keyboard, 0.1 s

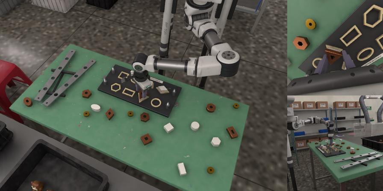R -10 965 710, 1 100 1, -57 0 82, 44. Base. Camera 1023, 0 81 58, 100 0 0

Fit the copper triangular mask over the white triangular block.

> f3 w1 x10
